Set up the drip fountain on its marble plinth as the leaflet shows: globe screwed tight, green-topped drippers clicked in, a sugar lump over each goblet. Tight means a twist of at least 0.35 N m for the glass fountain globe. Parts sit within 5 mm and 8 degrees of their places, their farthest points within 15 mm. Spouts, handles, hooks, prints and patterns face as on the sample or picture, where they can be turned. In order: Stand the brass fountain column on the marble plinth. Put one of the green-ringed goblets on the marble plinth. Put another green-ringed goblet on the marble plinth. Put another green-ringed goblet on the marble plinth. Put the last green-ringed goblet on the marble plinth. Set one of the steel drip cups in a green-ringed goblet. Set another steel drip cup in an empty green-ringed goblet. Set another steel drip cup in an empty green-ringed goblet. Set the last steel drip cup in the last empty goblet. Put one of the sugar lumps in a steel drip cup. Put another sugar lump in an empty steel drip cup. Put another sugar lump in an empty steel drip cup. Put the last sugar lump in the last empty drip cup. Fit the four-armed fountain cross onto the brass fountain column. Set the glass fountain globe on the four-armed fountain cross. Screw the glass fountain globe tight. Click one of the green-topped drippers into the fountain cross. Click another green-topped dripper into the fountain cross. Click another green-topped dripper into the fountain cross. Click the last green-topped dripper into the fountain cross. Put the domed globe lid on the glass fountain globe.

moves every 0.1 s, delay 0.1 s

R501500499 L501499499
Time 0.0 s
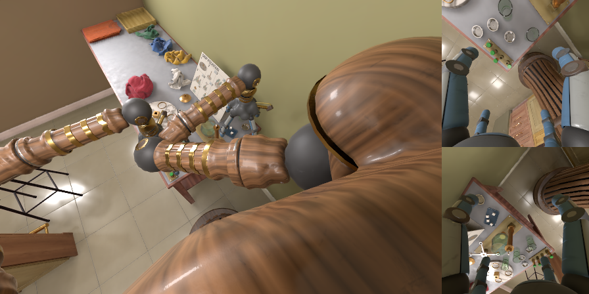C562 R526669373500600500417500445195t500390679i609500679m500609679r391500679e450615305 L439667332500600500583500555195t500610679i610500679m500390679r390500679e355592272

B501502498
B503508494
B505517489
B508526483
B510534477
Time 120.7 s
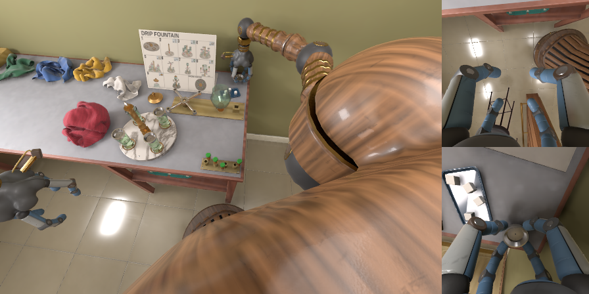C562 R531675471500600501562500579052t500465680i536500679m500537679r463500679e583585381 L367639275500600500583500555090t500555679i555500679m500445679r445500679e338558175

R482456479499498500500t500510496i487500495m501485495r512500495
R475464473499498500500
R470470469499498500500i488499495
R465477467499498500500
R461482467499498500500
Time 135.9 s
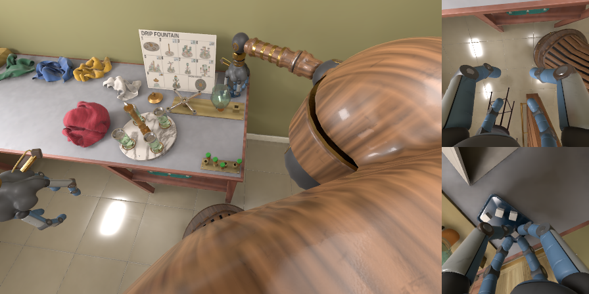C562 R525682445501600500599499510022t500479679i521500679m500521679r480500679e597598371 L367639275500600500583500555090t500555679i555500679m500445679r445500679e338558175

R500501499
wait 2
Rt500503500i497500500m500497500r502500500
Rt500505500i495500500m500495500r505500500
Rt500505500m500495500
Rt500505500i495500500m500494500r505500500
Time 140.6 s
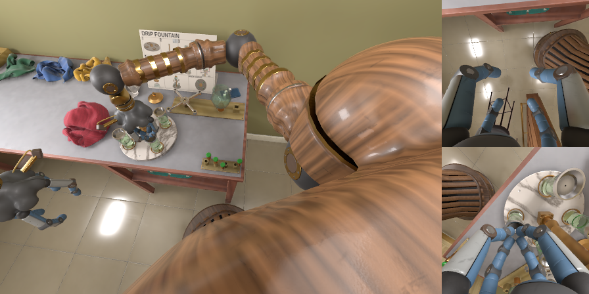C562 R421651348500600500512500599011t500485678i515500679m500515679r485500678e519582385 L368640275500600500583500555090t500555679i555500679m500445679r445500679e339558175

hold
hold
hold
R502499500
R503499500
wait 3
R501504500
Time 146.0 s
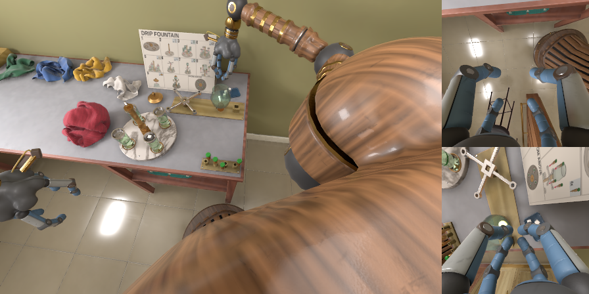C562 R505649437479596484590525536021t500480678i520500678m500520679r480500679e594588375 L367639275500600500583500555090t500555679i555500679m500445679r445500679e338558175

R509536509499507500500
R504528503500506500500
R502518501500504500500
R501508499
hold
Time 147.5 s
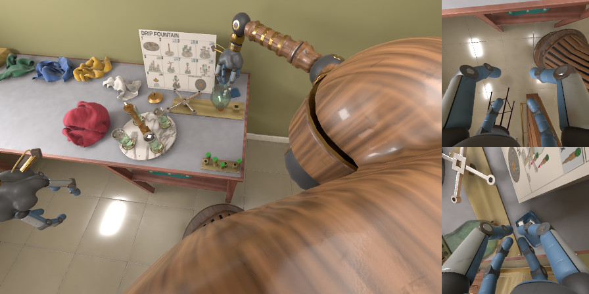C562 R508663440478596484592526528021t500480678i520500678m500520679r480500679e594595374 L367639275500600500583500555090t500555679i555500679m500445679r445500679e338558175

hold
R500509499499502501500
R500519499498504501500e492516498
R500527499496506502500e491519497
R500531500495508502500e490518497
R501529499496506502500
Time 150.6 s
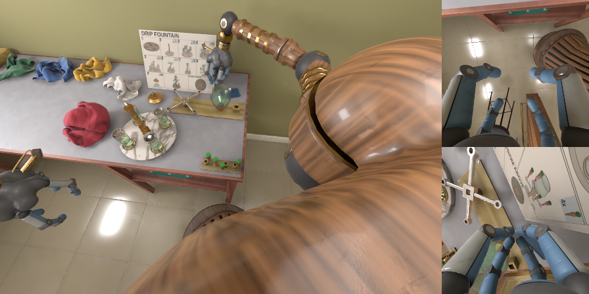C562 R488660442476595482595527516011t500484679i516499678m500515678r485500678e577592381 L367640275500600500583500555090t500555679i555500679m500445679r445500679e338558175

R454478491502500498500
R454480488502500498500e465492510
R453481486
R453483483502500499500
R455483481502500498500
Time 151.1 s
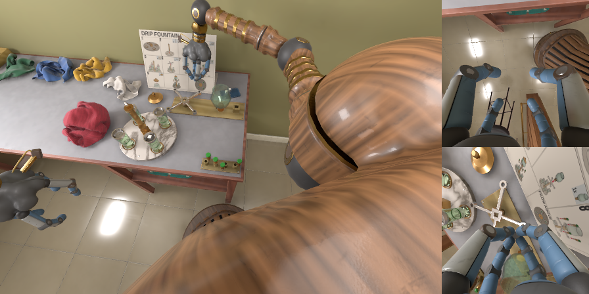C562 R462649436480597485596522516011t500484679i516499678m500515678r485500678e560586387 L368639275500600500583500555090t500555679i555500679m500445679r445500679e338558175

R456483479502500498500
R456483478502501498500i492502496m499493497r507499497
R457484476502501498500
R458484474502500498500
R459485473502500498500
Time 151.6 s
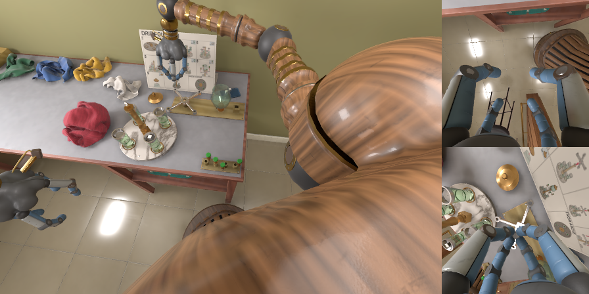C562 R437641425485598489597517516011t500484679i516500678m500515678r485500678e541578389 L368639275500600500583500555090t500555679i555500679m500445679r445500679e339558175

R459485471
R461486469501500498500
R462486468502500498500e460492495
R463487466502500498500e461495493
R464488465502500498500
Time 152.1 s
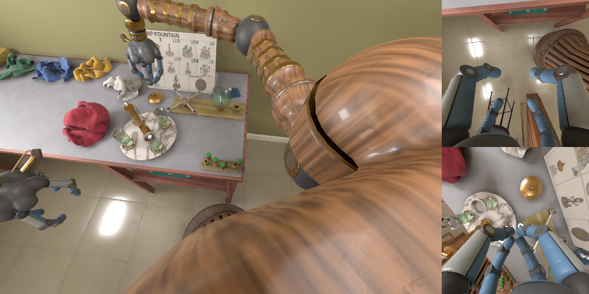C562 R415633408489599492598512516011t500484679i516500678m500515678r485500679e521573387 L368640275500600500583500555090t500555679i555500679m500445679r445500679e339558175

R466488463
R468489461501501498500
R470491459502501498500
R472493457502500498500
R475495456501500498500
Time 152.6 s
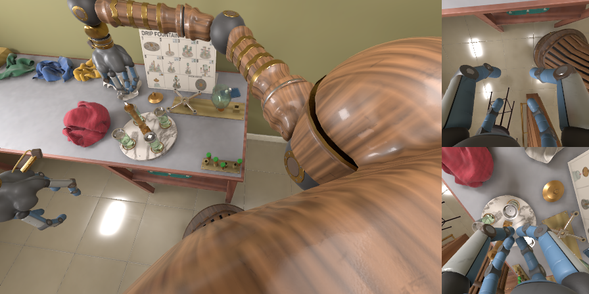C562 R396628387494600495599507515011t500484679i516500678m500515678r485500679e503568382 L368639275500600500583500555090t500555679i555500679m500445679r445500679e339558175

R478499454501500499500
R482506453501500499500
R487513453501500498500t500505497i492500496m500492496r507500496
R493523458501500498500e480515488
R498533465501501498500e486520490
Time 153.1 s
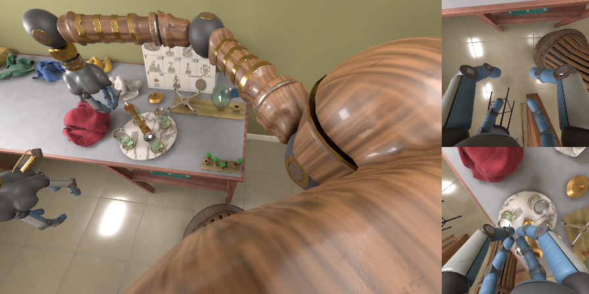C562 R385631362498600498599503516011t500484678i516500678m500515678r485500678e490570375 L368639275500600500583500555090t500555679i555500679m500445679r445500679e339558175

R501538476501500499500e490522492
R503537486501500499500
R503529493
R502519497
R501508499
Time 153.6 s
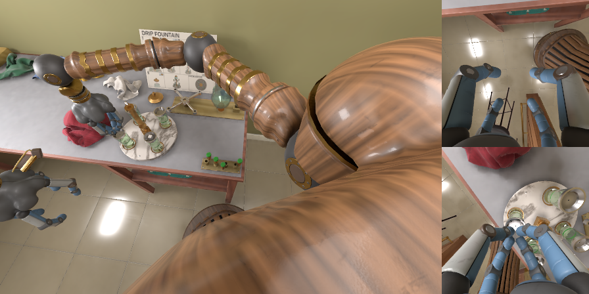C562 R385650353500600500599500515011t500484678i516500678m500515678r485500678e488579373 L368639275500600500583500555090t500555679i555500679m500445679r445500679e339558175

hold
R502499500
hold
hold
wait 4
R503499500
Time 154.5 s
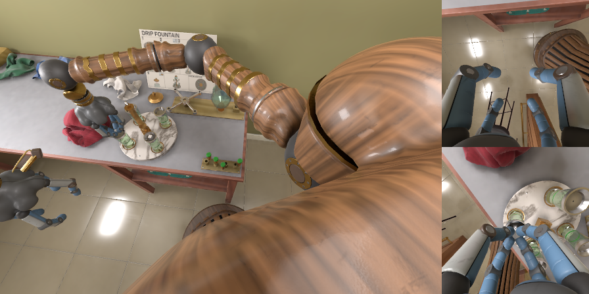C562 R385651353500600500599500515011t500484678i516500678m500515678r485500678e488579373 L368639275500600500583500555090t500555679i555500679m500445679r445500679e339558175

hold
hold
hold
R501501500501503500500
R501502499501506500500
R502502499500508500500
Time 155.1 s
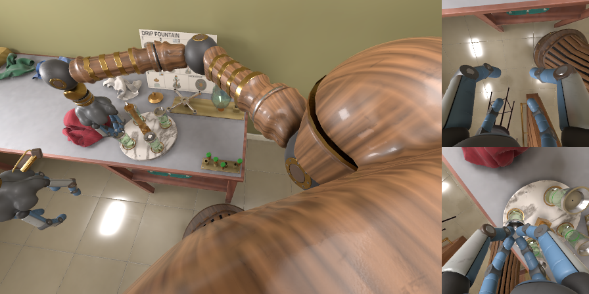C562 R385652353500600500599500512011t500484678i516500678m500515678r485500678e488579373 L368639275500600500583500555090t500555679i555500679m500445679r445500679e339558175

R502502500500510500500
R502503500500508500500
R502503499500505500500
R501505500
R501506500
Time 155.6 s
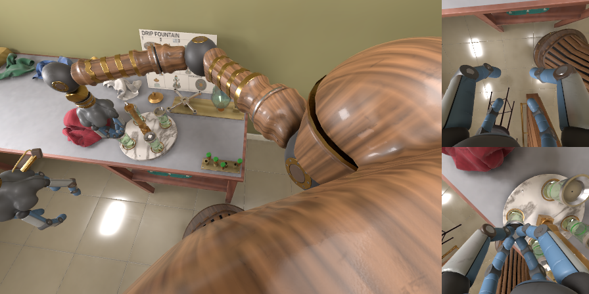C562 R385654353500600500600500498011t500484678i516500678m500515678r485500678e488581373 L368639275500600500583500555090t500555679i555500679m500445679r445500679e339558175

hold
hold
hold
Rt500503499i496501498m500496498r503499499
Rt500499500i499500500m500499500r501500500
Ri501500500m500501500r499500500
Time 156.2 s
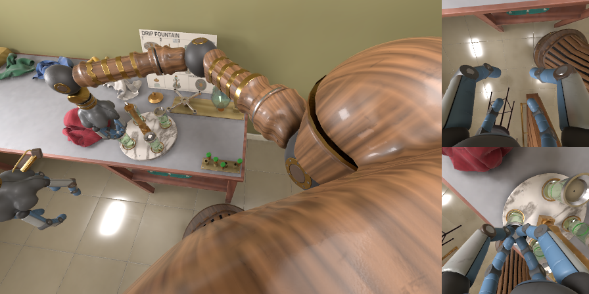C562 R385655353500600500600500498012t500484679i516500679m500515678r484500679e488581373 L368639275500600500583500555090t500555679i555500679m500445679r445500679e339558176

Rt500498500i502500500m500502500r498500500
R502497500t500498500i503500500m500503500r497500500
R502493500t500498500i503500500m500503500r497500500
Rt500498500i503500500r497500500
R501497499m500502500r498500500
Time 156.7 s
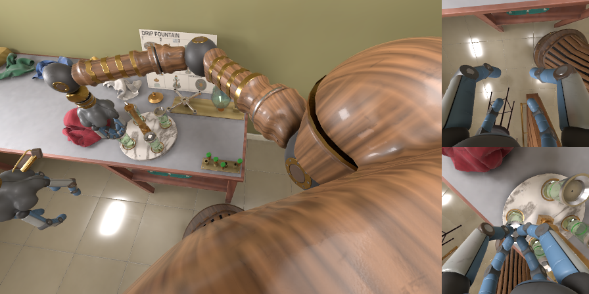C562 R385654353500600500600500498017t500481679i519499678m500518678r482500678e488580373 L368639275500600500583500555090t500555679i555500679m500445679r445500679e339558175

Rm500502500
Rt500499500
R502497500r499500500
R502489500
R502478500500499500500
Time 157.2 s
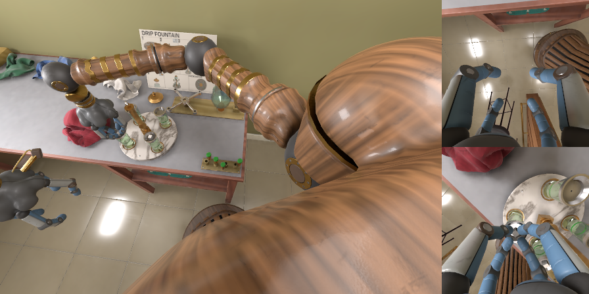C562 R385652353500600500600500498020t500480678i520499678m500520678r480500678e488579373 L368639275500600500583500555090t500555679i555500679m500445679r445500679e339558175

R503465500500498500500m500501501
R506455501500497500500
R511451505500496500500e504478505
R517452508500496500500e509481507
R524456513500496500500
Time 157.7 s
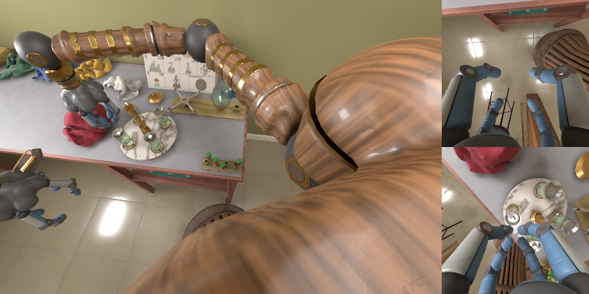C562 R390629355500600501600500504022t500480678i520499678m500521679r480500678e492568377 L368640275500600500583500555090t500555679i555500679m500445679r445500679e339558176

R531462517499495500500
R537471522499495499500
R541480526500496499500
R543489529500495499500e541484515
R543496531500495500500e543484513
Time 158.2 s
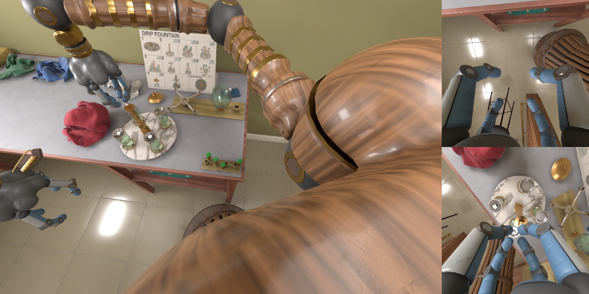C562 R409616368500600501599500514022t500480678i520499678m500521679r480500678e512560385 L368640275500600500583500555090t500555679i555500679m500445679r445500679e339559175

R543502531499495500500
R542506532499495499500
R541507532500495499500
R541512532500495499500
R540513532500494500500
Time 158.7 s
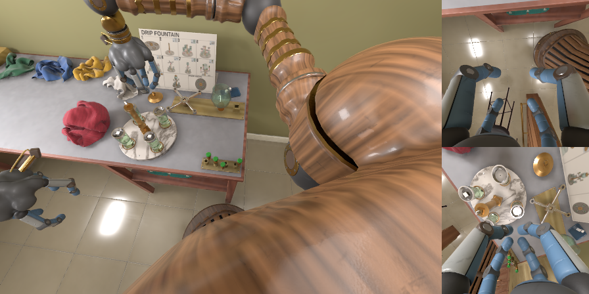C562 R431618385500600500597500524022t500480678i520499678m500521679r480500678e535559390 L368639275500600500583500555090t500555679i555500679m500445679r445500679e339558175

R539514533500494500500
R538515533500495500500
R538516533500495500500
R538517533500495499500e529514498
R537517532501495499500
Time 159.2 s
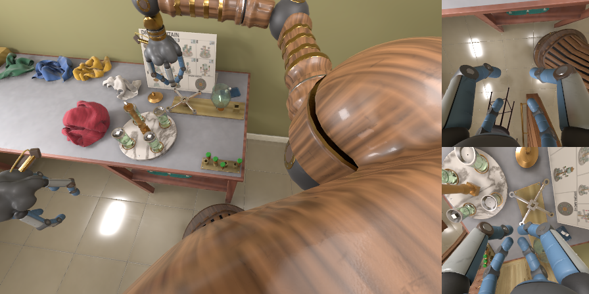C562 R452627404500600500594500534022t500480678i520499678m500521679r480500678e555565390 L368639275500600500583500555090t500555679i555500679m500445679r445500679e339558175

R537518532501494500500
R538518532500494500500
R537517532500495500500
R537518531501495500500
R538518531501495500500
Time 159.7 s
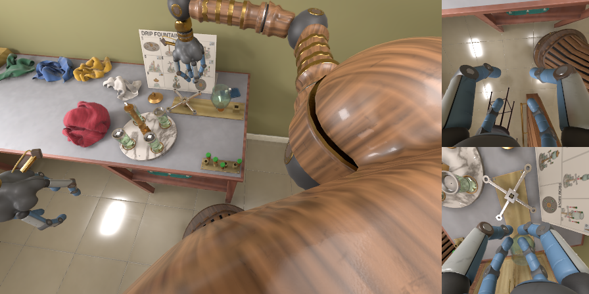C562 R472638422500600500590500544022t500480678i520499678m500521679r480500678e571570387 L367639275500600500583500555090t500555679i555500679m500445679r445500679e338558175

R538517531501495500500
R539518530500495500500
R539518529500495500500e516511494
R540518528501496500500e515512494
R540519526501496500500
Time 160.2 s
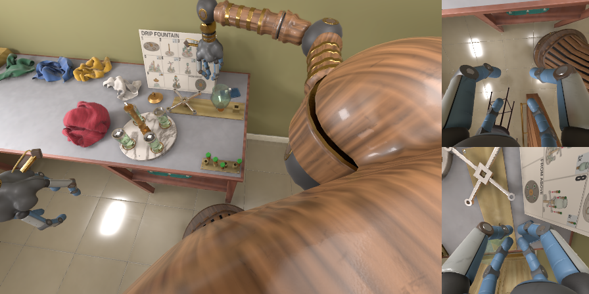C562 R493648438500600499585500552022t500480678i520499678m500521679r480500678e582575383 L367639275500600500583500555090t500555679i555500679m500445679r445500679e338558175

R541520525501495500500
R540521523501496500500
R536522519501496500500
R530523515501497500500
R520520508500498500500
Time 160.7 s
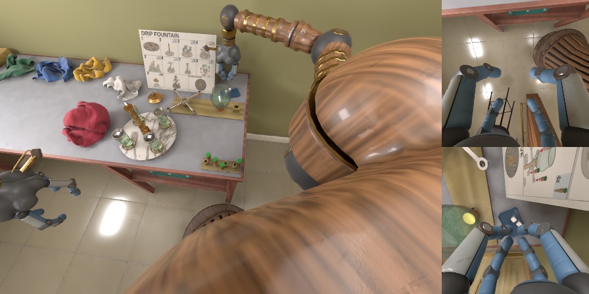C562 R513661450499600500581501559022t500480678i520499678m500521679r480500678e590580379 L367639275500600500583500555090t500555679i555500679m500445679r445500679e338558175

R510515503
R503507500501499499500
R501501499
hold
hold
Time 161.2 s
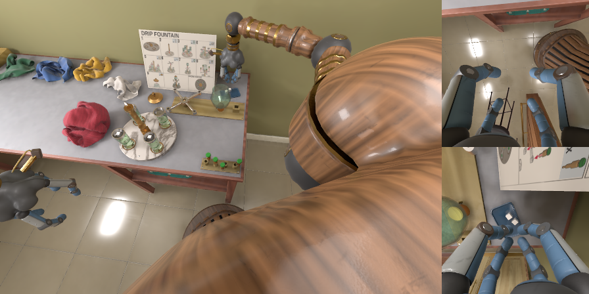C562 R516665452500600500580500560022t500480678i520499678m500521679r480500678e590582379 L367639275500600500583500555090t500555679i555500679m500445679r445500679e338558175

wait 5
R499499498
hold
hold
hold
R500506499t500504501i496501501m500494500r504500501
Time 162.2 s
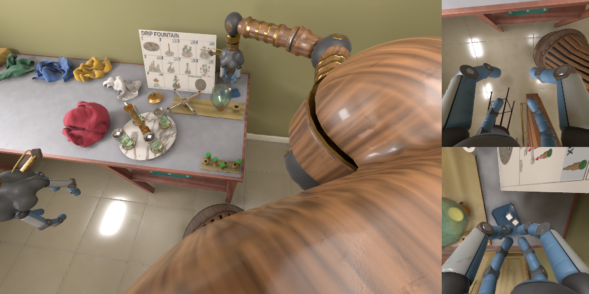C562 R516665451500600500580500560022t500480678i520499678m500521679r480500678e590582379 L367639275500600500583500555090t500555679i555500679m500445679r445500679e338558175

R500513499
R500517499t500505500i495500500r505500500
R500517499500501500500t500502499i497500499m500497499r503500499
R500518499t500505497i493500496m500493496r507500496
R501517499t500502500i497500500m500498500r503500500
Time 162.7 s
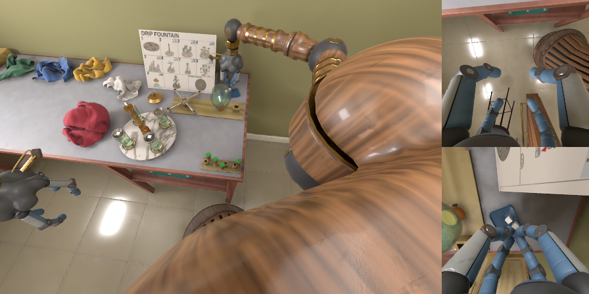C562 R515673451500600500580500559011t500484679i516500679m500515679r484500679e588586378 L367639275500600500583500555090t500555679i555500679m500445679r445500679e338558175

R501514499t500502500i497500499m500497499r503500499e495512499
R500511499t500503498i495500497m500494497r505500497
R500509499t500501500i500500501m500500501r500500501
R501507499t500500501i501500501m500501501r499500501
R502504498
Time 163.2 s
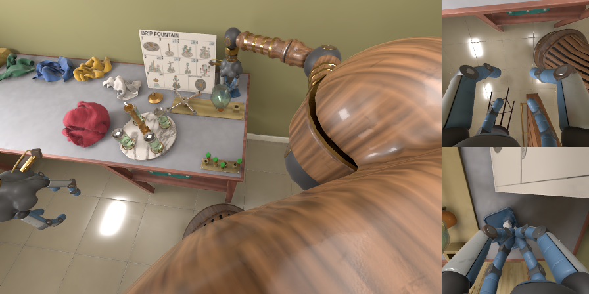C562 R515680451500600500580500559006t500487678i513500678m500512678r487500678e587590378 L367639275500600500583500555090t500555679i555500679m500445679r445500679e338558175

R504500497
R506500497
R507501497
R506500497
R505500497m500501500
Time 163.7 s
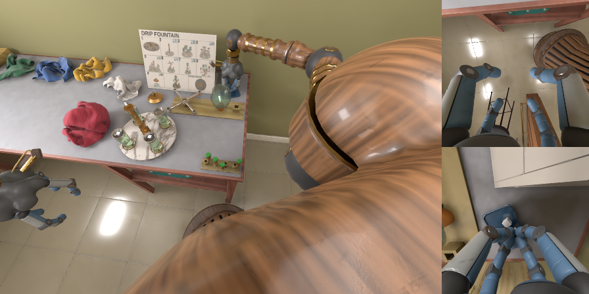C562 R518681451500600500581500559006t500487679i514500679m500513679r487500679e590590377 L367639275500600500583500555090t500555679i555500679m500445679r445500679e338558175

R505501497
R506500497
R506500497i499500500
R506500497
hold
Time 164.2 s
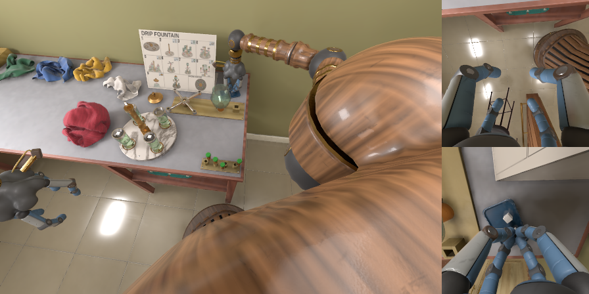C562 R520681450500600500580500559007t500487679i513500679m500513679r487500679e592590376 L367639275500600500583500555090t500555679i555500679m500445679r445500679e338558175

hold
Rt500500499
hold
Rt500497499i502500500m500503500r498500500
R500500499500500501500t500492500i508500501m500509501r492500501
R500501498i510500500m500510500r491500500
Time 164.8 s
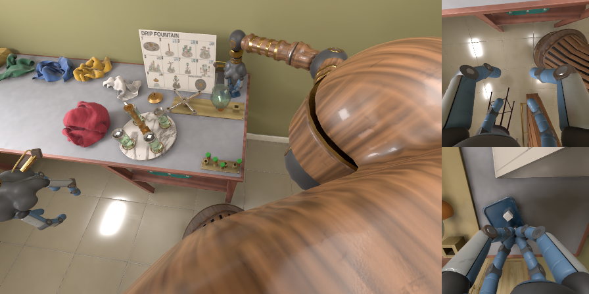C562 R521681449500600500581500559009t500485678i514500679m500514678r486500678e593591375 L367639275500600500583500555090t500555679i555500679m500445679r445500679e338558175

Rt500495501i508500501m500506501r492500501
R500498499i503500500m500501500r497500500
Rr501500500
Ri499500500r501500500
Rt500501500r501500500
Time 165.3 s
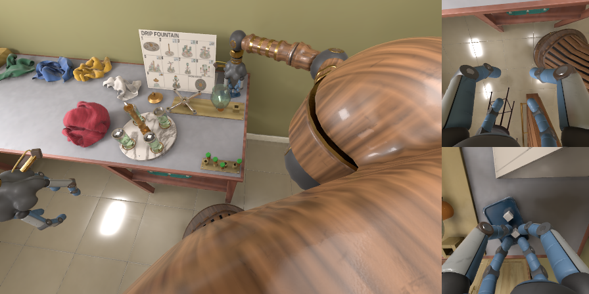C562 R521681449499600500581501559023t500479679i522500679m500521679r479500679e593591375 L367639275500600500583500555090t500555679i555500679m500445679r445500679e338558175

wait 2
R501501499500499500500
R501502499500498500500
R501503499501497499500
R500502500
R500501500500499500500
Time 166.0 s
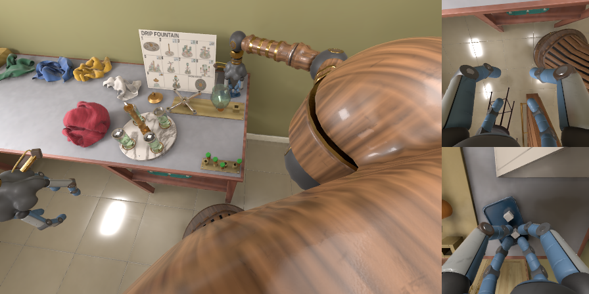C562 R521683449500600500579500562021t500480679i521500679m500521679r479500679e592591375 L367639275500600500583500555090t500555679i555500679m500445679r445500679e338558175

hold
hold
hold
Rt500505500i494500500m500495500r505500500
hold
Rt500505500i494500500m500495500r506500500
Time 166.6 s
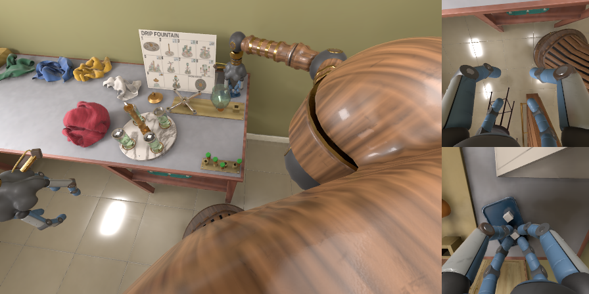C562 R521683450500600500578500562015t500483679i518500680m500518679r482500679e592591375 L367639275500600500583500555090t500555679i555500679m500445679r445500679e338558175

Rt500505500i493500500m500494500r506500500
Rt500501499i497500499m500498499r502500499
R500498499t500504497i493500496m500494496r506500496
R500493499t500507495i490500493m500490493r510500493
R499484499500501500500t500507496
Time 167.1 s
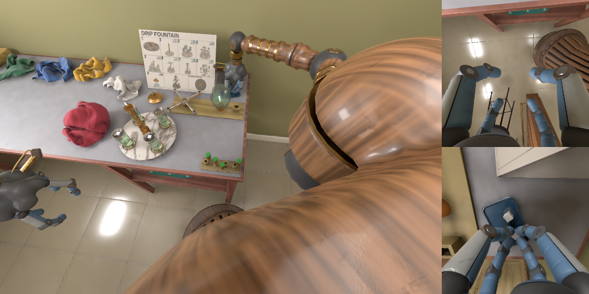C562 R521682449500600500578500562011t500485679i515500679m500516679r484500679e592590375 L367639275500600500583500555090t500555679i555500679m500445679r445500679e338558175

R494472498500503500500t500506497m500491495r509500495
R486463498500505500500
R474462497500506500500
R464467494500507500500
R458473492500508500500e473492513
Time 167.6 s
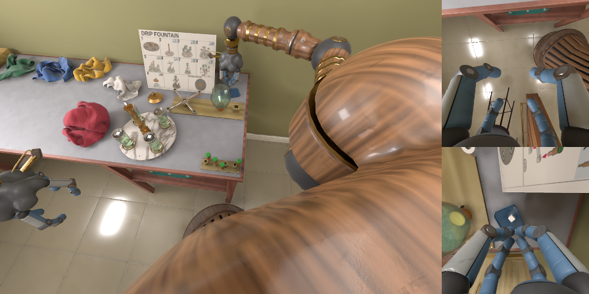C562 R510664448500600500584500554011t500485679i515500679m500516678r484500679e588582379 L367639275500600500583500555090t500555679i555500679m500445679r445500679e338558175

R456477490500509500500e471495512
R455480486500509500500e469495512
R455482483500509500500
R455485481500509500500
R456487480500509500500
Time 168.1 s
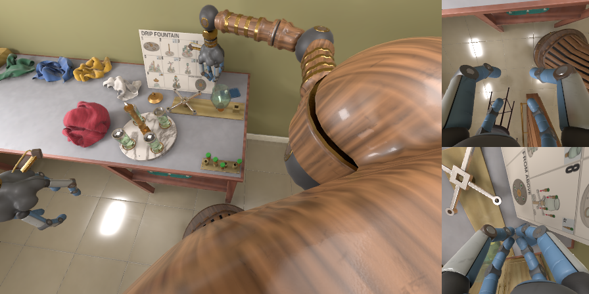C562 R485654441501600501592499539011t500485679i515500679m500516678r484500679e574578385 L367640275500600500583500555090t500555679i555500679m500445679r445500679e338558175

R457488478500509500500
R458488475500510501500
R459489473500510501500
R460490472500509500500e469502504
R461491470499509500500
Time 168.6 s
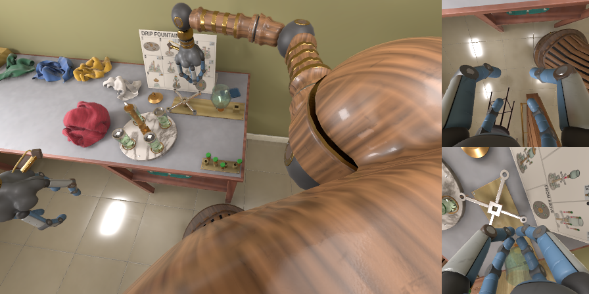C562 R462648427501600501598499521011t500485679i515500679m500516678r484500679e559577388 L368639275500600500583500555090t500555679i555500679m500445679r445500679e338558175

R462493467499509501500
R464493466500509501500
R466493464500509500500
R468494462500509500500
R469497461500508500500
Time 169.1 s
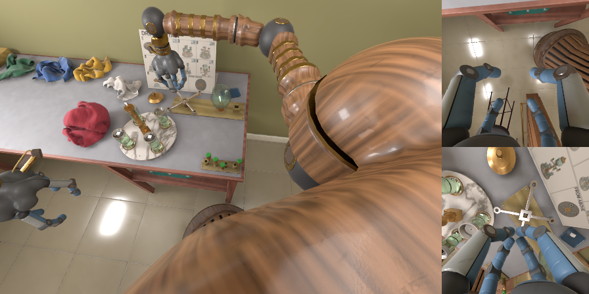C562 R441645408501600500600499503011t500485679i515500679m500516678r484500679e544576389 L368640275500600500583500555090t500555679i555500679m500445679r445500679e339558175

R471499459500508501500
R474502458499508501500e474509497
R479506461499507500500e477512496
R484510467500505500500
R491513478500504500500
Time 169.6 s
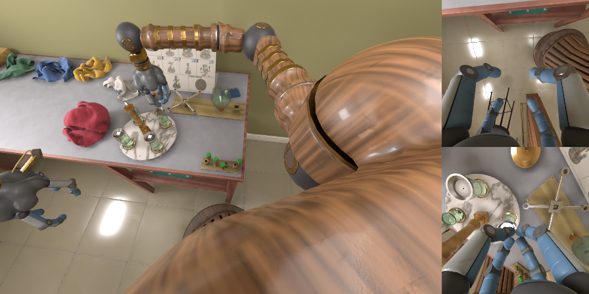C562 R427648387501600501599499490011t500485679i515500679m500516678r484500679e532580388 L368640275500600500583500555090t500555679i555500679m500445679r445500679e339558175

R497513489
R501507497500501501500
R502502499m499492496r509499496
hold
hold
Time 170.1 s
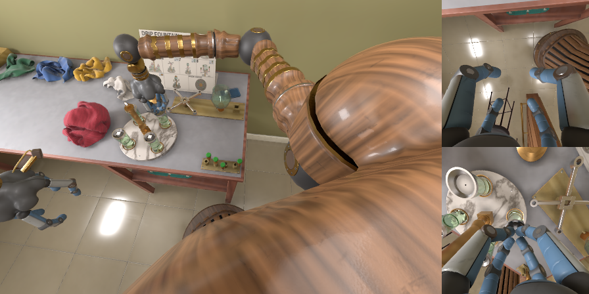C562 R426651384500600501599500487011t500485679i515500679m500516678r484500679e531582387 L368640275500600500583500555090t500555679i555500679m500445679r445500679e339558175

hold
R501499500
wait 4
R502499500
R503499500
hold
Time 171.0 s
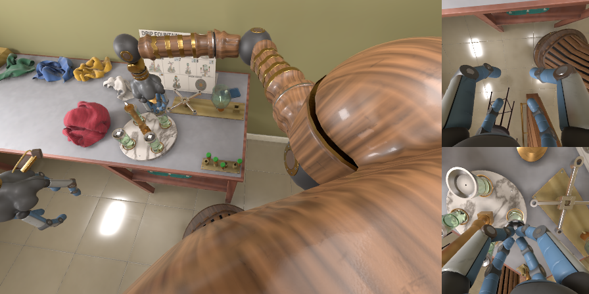C562 R426651385500600501599500487011t500485679i515500679m500516678r484500679e531582388 L368640275500600500583500555090t500555679i555500679m500445679r445500679e339558175

hold
hold
R501503501499500500500
R501506501
R501507500m500492496r510500494
R501506500
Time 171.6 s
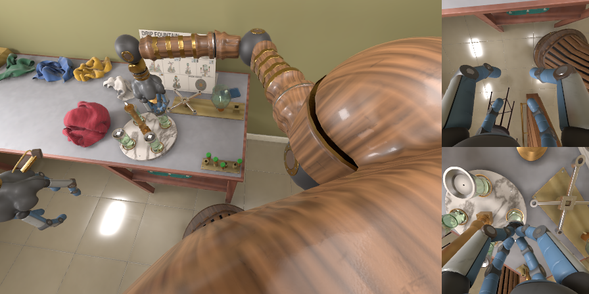C562 R426653385500600500599500487011t500485679i515500679m500516679r484500679e531583387 L368640275500600500583500555090t500555679i555500679m500445679r445500679e339558175

R501505499
R501505499
R502503500
hold
hold
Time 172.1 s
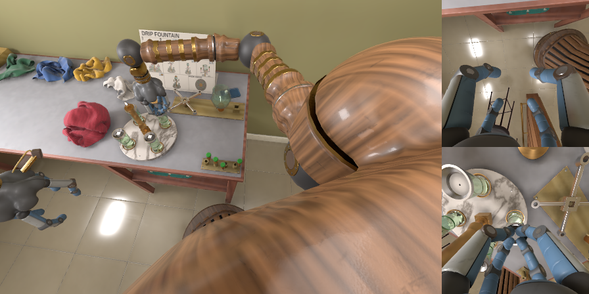C562 R426656385500600500599500487011t500485679i515500679m500516678r485500678e531584387 L368640275500600500583500555090t500555679i555500679m500445679r445500679e339558175

hold
Rt500503499i495500498m500496499r505500498
Rt500499500i499500500m500499500r501500500
Ri501500500m500501500r499500500
R501499500t500498500i502500500m500502500r498500500
R501497500t500498500i503500500m500503500r497500500
R501494499t500497500i503500500m500504500r497500500
